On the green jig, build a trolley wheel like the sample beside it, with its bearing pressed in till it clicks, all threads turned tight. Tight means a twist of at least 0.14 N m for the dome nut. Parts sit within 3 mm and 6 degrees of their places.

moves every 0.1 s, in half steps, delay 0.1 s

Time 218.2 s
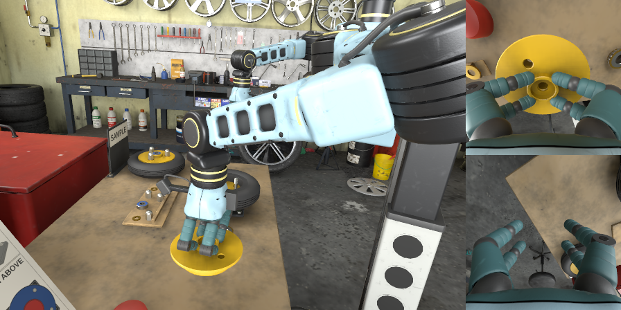C520 R510564513500600500450500413058t518463631i519537631m481537631r481463631e577494548 L491585364501600500526500597019t519517608i519482608m481482608r481517608e539503312

L462466614501490502500
L477468623500490500500
L491472625501490502500
L503474626501492502500
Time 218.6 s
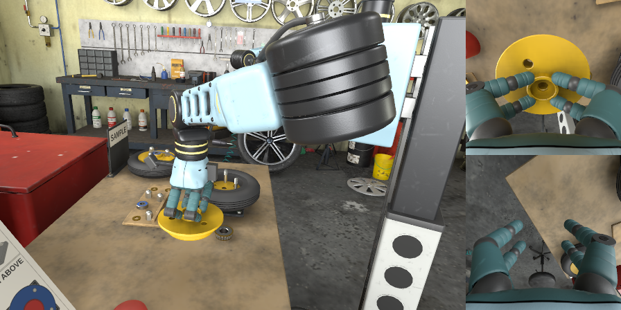C520 R510564513500600500450500413058t518463631i519537631m481537631r481463631e577494548 L482580385500600500519500598019t519517608i519482608m481482608r481517608e512506320

L515478625501492502500
L525480627502492499500e393500593
L533484626502490499500e401496602
L538488623502490499500e411496613
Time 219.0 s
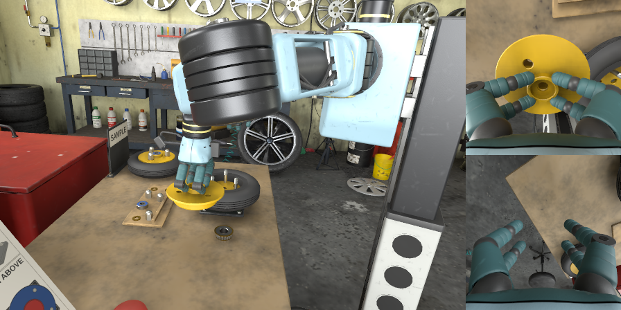C520 R510564513500600500450500413058t518463631i519537631m481537631r481463631e577494548 L484577404500600500515500599019t519517608i519482608m481482608r481517608e497507331

L546492620503492501500e423500621
L551494617503492501500e435502622
L554496609502492499500e448506622
L552498599502492499500e461508612
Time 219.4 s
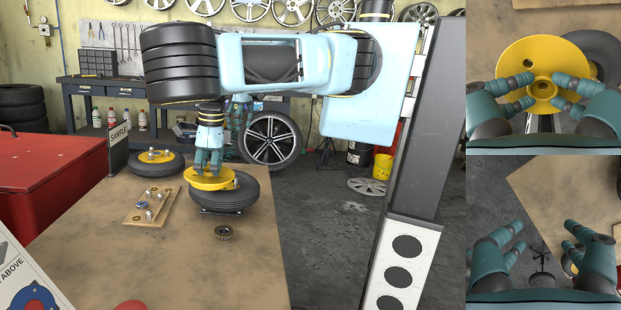C520 R510564513500600500450500413058t518463631i519537631m481537631r481463631e577494548 L490576425500600500510500600019t519517608i519482608m481482608r481517608e483506350

L545500580502494499500e474510593
L534500559503494501500e485504573
L522498534e492500541
Le498500519
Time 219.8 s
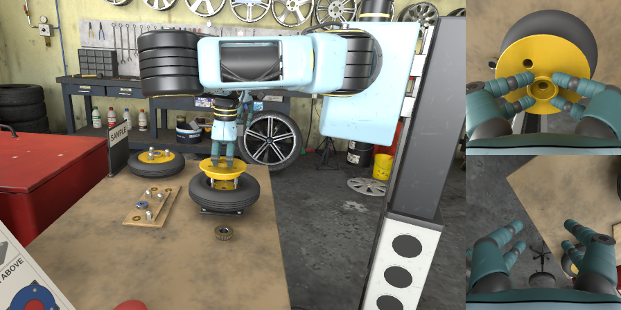C520 R510564513500600500450500413058t518463631i519537631m481537631r481463631e577494548 L498576440500600500505500600019t519517608i519482608m481482608r481517608e478508368

hold
L501496497
hold
hold
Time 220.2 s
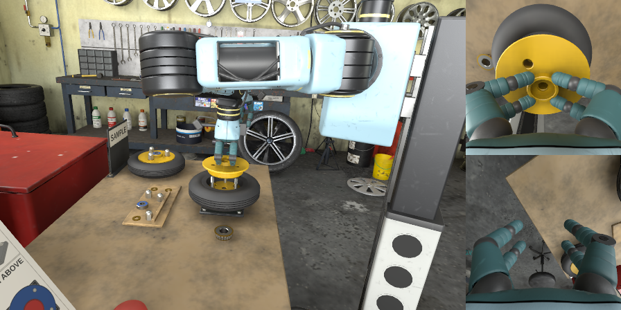C520 R510564513500600500450500413058t518463631i519537631m481537631r481463631e577494548 L499576442500600500504500600019t519517608i519482608m481482608r481517608e477508370

hold
hold
L501496497
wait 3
L503504497500502500500
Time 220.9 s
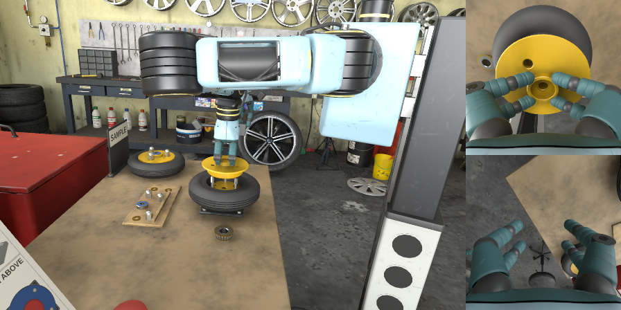C520 R510564513500600500450500413058t518463631i519537631m481537631r481463631e577494548 L499576442500600501504499600019t519517608i519482608m481482608r481517608e477508370

L503512497
L503518497
L502520499
L502520499
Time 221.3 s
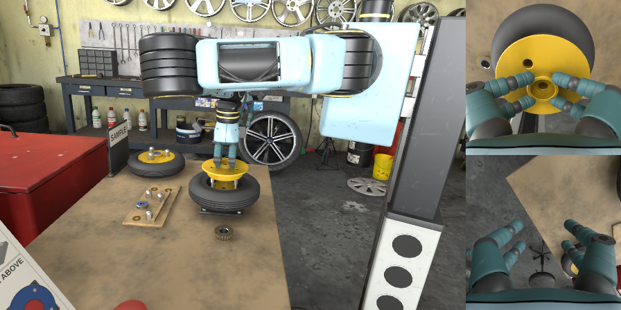C520 R510564513500600500450500413058t518463631i519537631m481537631r481463631e577494548 L499579442500600501505499600019t519517608i519482608m481482608r481517608e477509370

L502520499
L502518499
L502518499
L502518499
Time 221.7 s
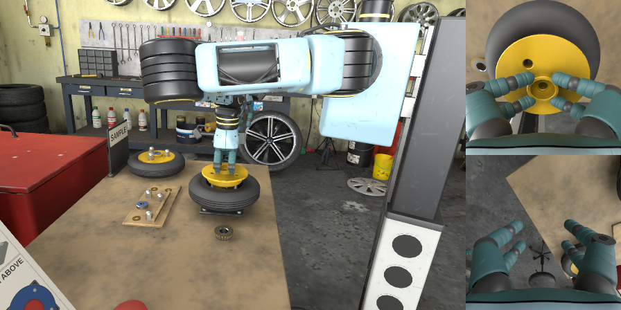C520 R510564513500600500450500413058t518463631i519537631m481537631r481463631e577494548 L499583442500600500505500600019t519517608i519482608m481482608r481517608e477510370

L504518498
L504520498
L502518499
L502512499
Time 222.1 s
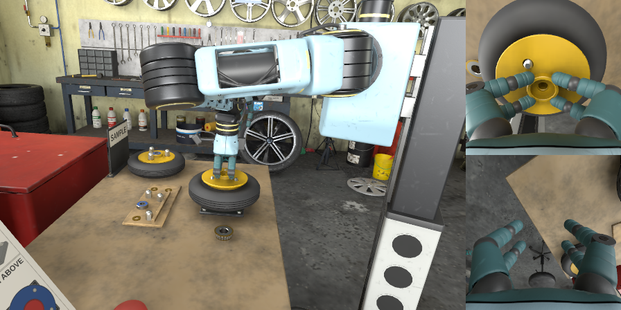C520 R510564513500600500450500413058t518463631i519537631m481537631r481463631e577494548 L499587442500600501505499600019t519517608i519482608m481482608r481517608e478512371

hold
hold
hold
L502498499t500489492i500519485m500519485r500482485
Lt500496498i500507496m500507496r500493496
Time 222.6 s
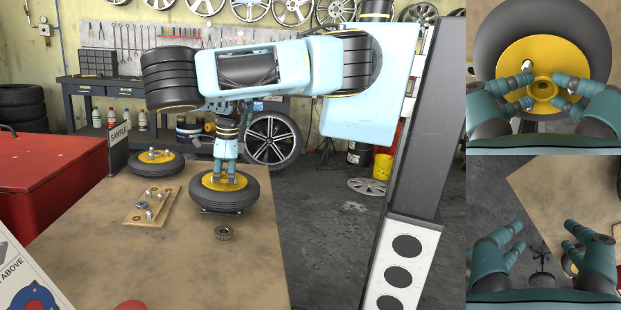C520 R510564513500600500450500413058t518463631i519537631m481537631r481463631e577494548 L499589442500600500505500600019t519517608i519482608m481482608r481517608e478513371

Lt500501500i500499500m500499500r500501500
Lt500503500i500497500m500497500r500503500
Lt500505500i500496500m500496500r500505500
Lt500505500i500495500m500495500r500506500
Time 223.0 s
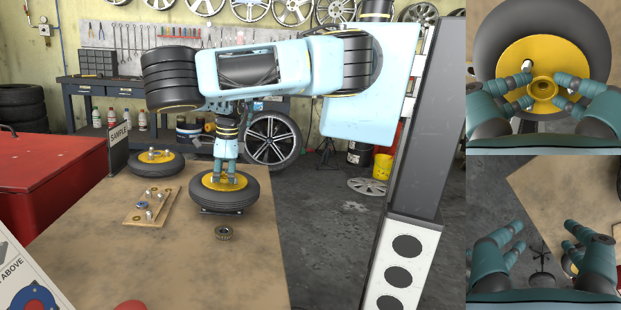C520 R510564513500600500450500413058t518463631i519537631m481537631r481463631e577494548 L499589442500600501505499600025t519520608i519479609m481479608r481520609e478513371

Lt500505501i500495501m500495501
Lt500502501i500498501m500498501
Lr500501501
hold
L501498497
L501484497
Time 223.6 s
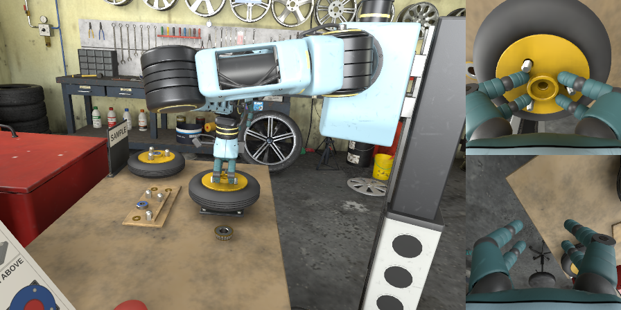C520 R510564513500600500450500413058t518463631i519537631m481537631r481463631e577494548 L499589442500600500505500600033t519525609i519475609m481475609r481525609e478513371

L500468500
L489462505500492500500
L473468512500480500500
L443484528500458500500
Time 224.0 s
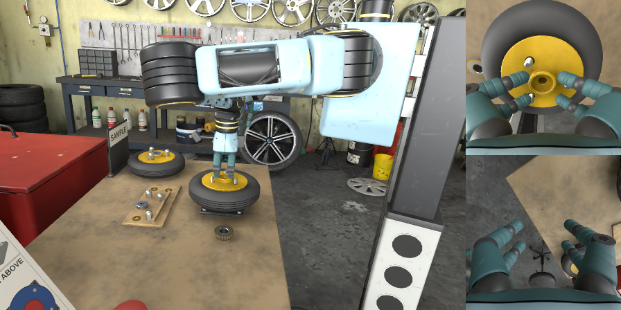C520 R510564513500600500450500413058t518463631i519537631m481537631r481463631e577494548 L498584442500600501503499600033t519525609i519475610m481475609r481525610e477512370

L414498543500438500500
L389508555500420500500
L376514561500410500500e497506556
L372524562500404500500
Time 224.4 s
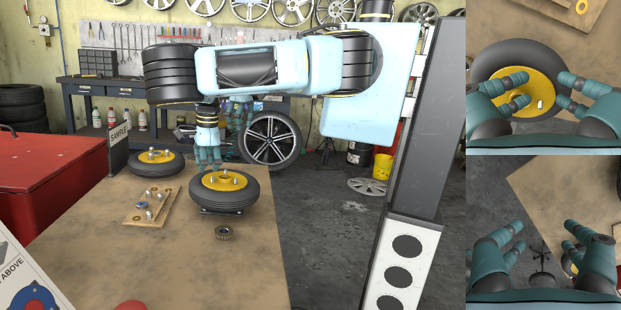C520 R510564513500600500450500413058t518463631i519537631m481537631r481463631e577494548 L480584451501600500460500592033t519525609i519475610m481475609r481525610e477512377

L376538561501404502500
L397556549502412504500
L424570537502424504500
L454568521502442504500
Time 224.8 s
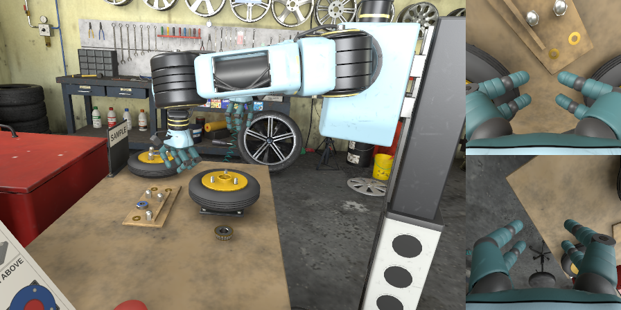C520 R510564513500600500450500413058t518463631i519537631m481537631r481463631e577494548 L462592461501600500420501560033t519525609i519475610m481475609r481525610e478517388

L478558510502458504500
L493536503502476504500
hold
hold
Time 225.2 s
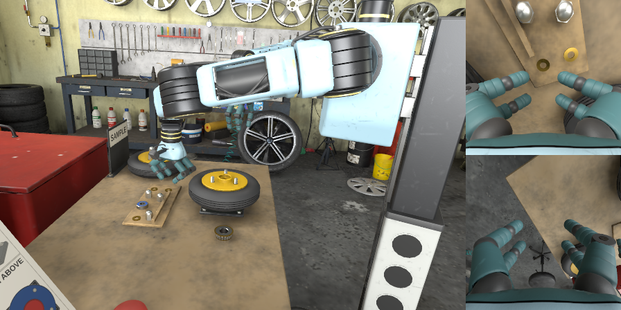C520 R510564513500600500450500413058t518463631i519537631m481537631r481463631e577494548 L459600462500600500410500544033t519525609i519475610m481475609r481525610e479520392

hold
L503500497500500500500
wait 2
Lt500495500i500505500m500505500r500496500
hold
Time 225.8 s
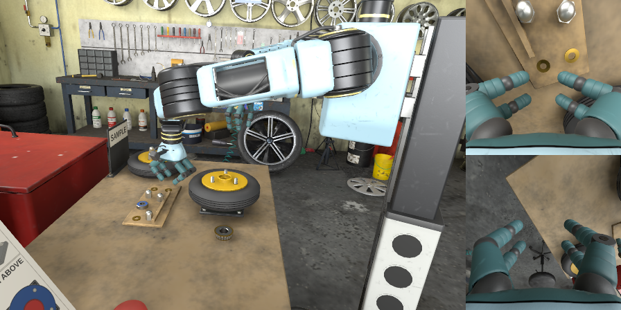C520 R510564513500600500450500413058t518463631i519537631m481537631r481463631e577494548 L459600462500600500410500543032t519524609i519476610m481476609r481525610e479521392

Lt500495500i500505500r500496500
Lt500498499i500503498m500503498r500496498
Lt500494497i500509495m500509495r500490495
Lt500498499i500504498m500503498r500496498
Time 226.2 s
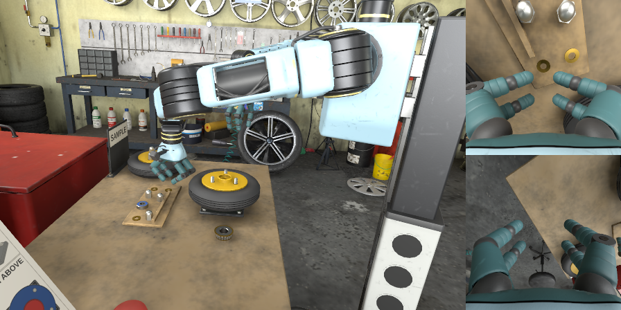C520 R510564513500600500450500413058t518463631i519537631m481537631r481463631e577494548 L459600462500600500410500543020t519518608i519482608m481482608r481519608e479521392

Lt500496498i500507497m500507497r500494497
Lt500502502i500497503m500497503r500503503
L502500499
L501510497t500503502
L501520497r500502501
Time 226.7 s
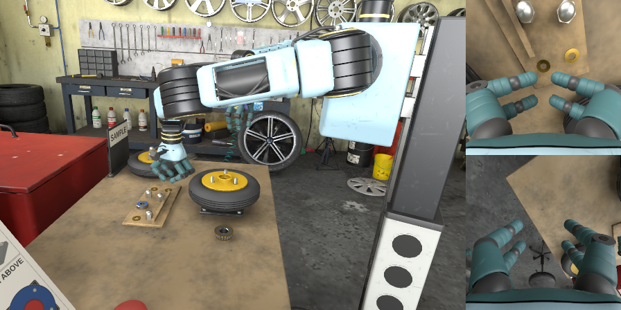C520 R510564513500600500450500413058t518463631i519537631m481537631r481463631e577494548 L459600462500600500410500543018t519518609i519483609m481483608r481517609e480521392

L501528497
L501526497i500499500
L501522497
L501518497
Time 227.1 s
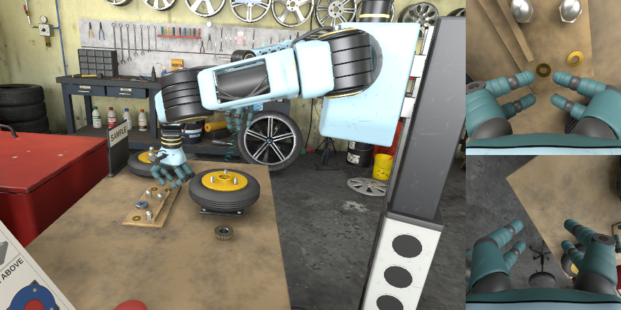C520 R510564513500600500450500413058t518463631i519537631m481537631r481463631e577494548 L459605462500600500410500543021t519519609i519482609m481482609r481519609e480523393

L501512497
hold
hold
Lt500495500i500505500m500505500r500495500
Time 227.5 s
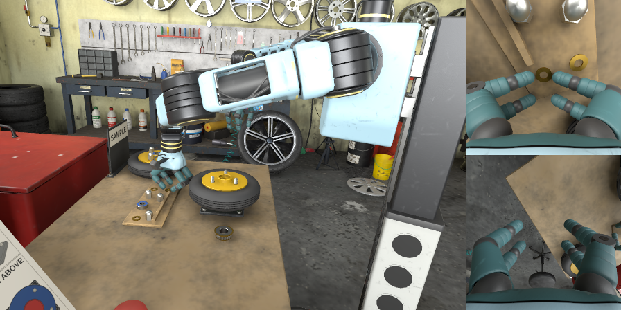C520 R510564513500600500450500413058t518463631i519537631m481537631r481463631e577494548 L459607462500600500410500543021t519519609i519482609m481482609r481519609e481524393

L502500499
Lt500495500i500505500m500505500r500495500
Lt500495500i500505500m500505500r500495500
Lt500495500i500505500m500505500r500495500
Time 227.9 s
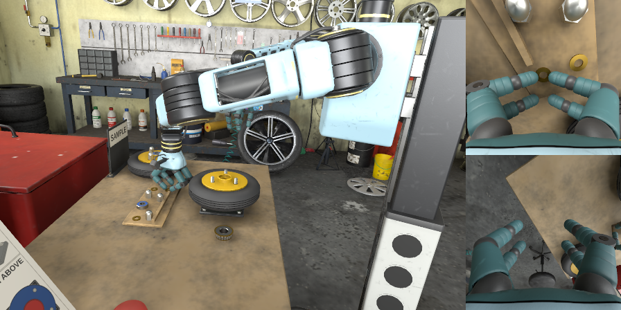C520 R510564513500600500450500413058t518463631i519537631m481537631r481463631e577494548 L459607462500600500410500543011t519513609i519486609m481487609r481514609e481524393

Lt500499500i500501500m500505500r500495500
Lt500500499i500500499m500505500r500495500
Lm500505500r500495500
Li500501499m500503500r500497500
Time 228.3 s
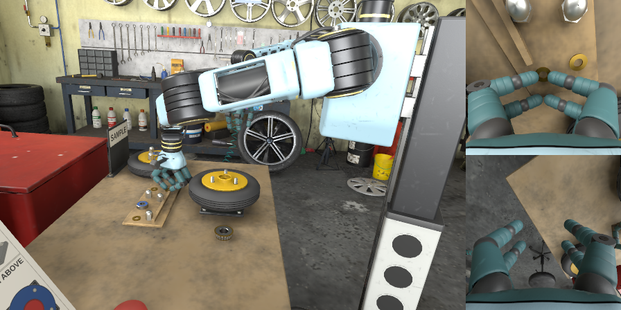C520 R510564513500600500450500413058t518463631i519537631m481537631r481463631e577494548 L459607462500600500410500543010t519513609i519486609m481492609r481508609e481524393

Lt500498499i500503498m500501498r500499498
Lt500497498i500505497m500502497r500498497
L502492499t500496498
L502484499i500505498
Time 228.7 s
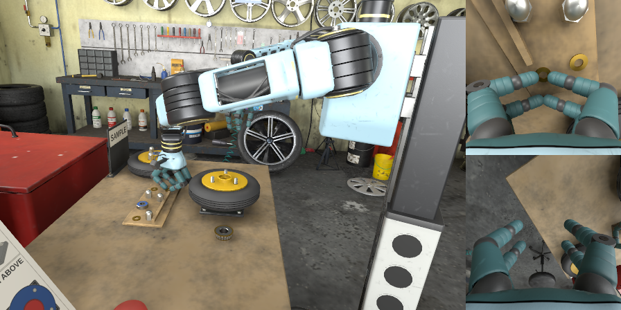C520 R510564513500600500450500413058t518463631i519537631m481537631r481463631e577494548 L459607462500600500410500543010t519513609i519487609m481494608r481507608e481524393

L504470498
L509456496
L526438495
L548424494500502500500
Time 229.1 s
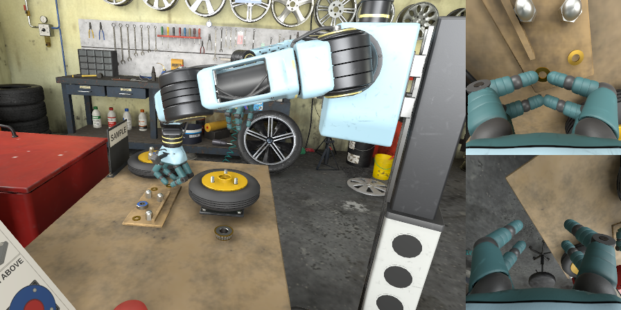C520 R510564513500600500450500413058t518463631i519537631m481537631r481463631e577494548 L460600462499600500410499543010t519512609i519486610m481494608r481507608e479521391

L584422491
L612426486
L636438484499502498500
L644450483
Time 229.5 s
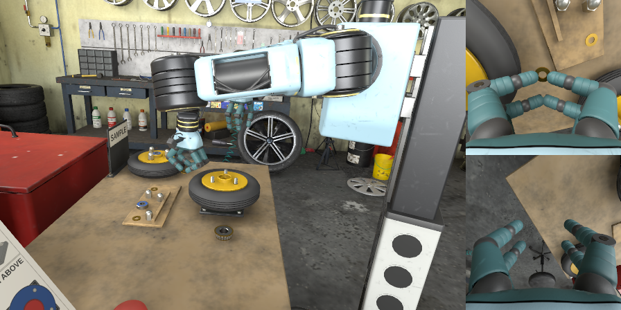C520 R510564513500600500450500413058t518463631i519537631m481537631r481463631e577494548 L476588460499600501410499544010t519512609i519486610m481494608r481507608e477515385

L638460484499504498500e497484499
L622470484
L595478487
L571484492
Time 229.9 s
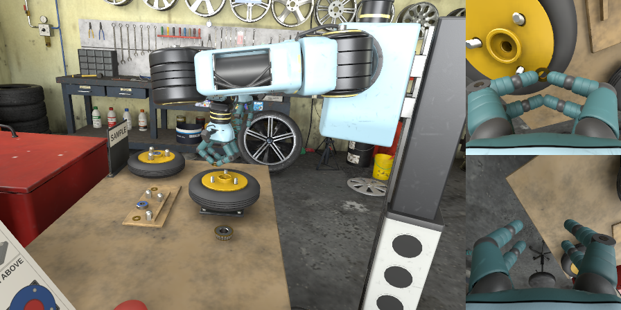C520 R510564513500600500450500413058t518463631i519537631m481537631r481463631e577494548 L495582458498600501411498546010t519512609i519486610m481494608r481507608e477513384

L543490494t500498499i500506496
hold
hold
hold
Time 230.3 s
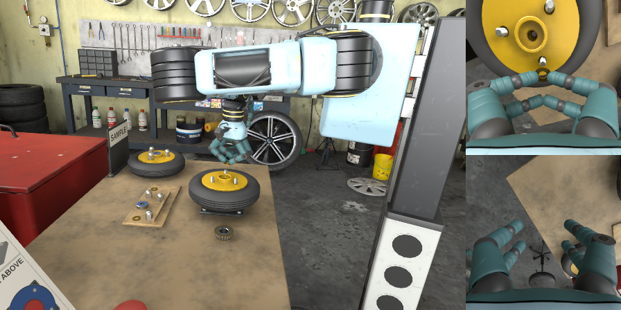C520 R510564513500600500450500413058t518463631i519537631m481537631r481463631e577494548 L502581457499600500411499546010t519512609i519486610m481494608r481507608e477513386

hold
L499506492
L493512485
L493520485
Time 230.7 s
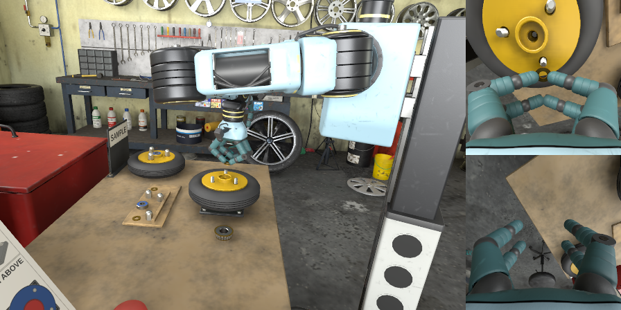C520 R510564513500600500450500413058t518463631i519537631m481537631r481463631e577494548 L502581457499600500411499546010t519512609i519487609m481494608r481507608e477513386

L496524491
L500524496
L501524497
L502522499
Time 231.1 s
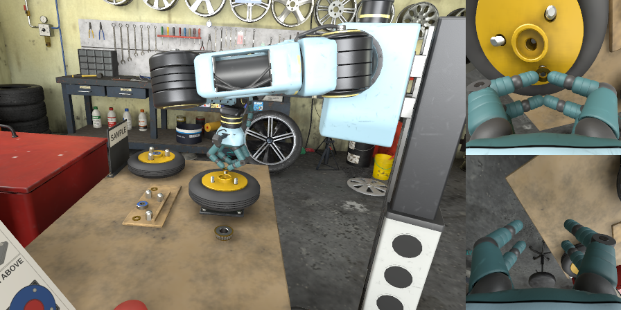C520 R510564513500600500450500413058t518463631i519537631m481537631r481463631e577494548 L501585455500600500411500546010t519512609i519487609m481494608r481507608e477515384

L501520497
L501514497
hold
hold
